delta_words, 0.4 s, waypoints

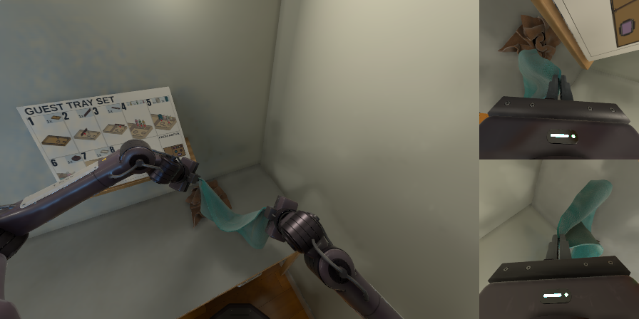R 106 498 278, -12 75 65, -39 57 -73, 3. L -174 496 422, 17 82 55, 39 -57 72, 4. Base. Head 0 43. Camera 1630, 0 68 73, 100 0 0

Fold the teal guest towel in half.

R right 1 down 1 away 3 tipaway 0 close 3 L right 1 down 2 away 3 tipaway 0 close 4 B471497524
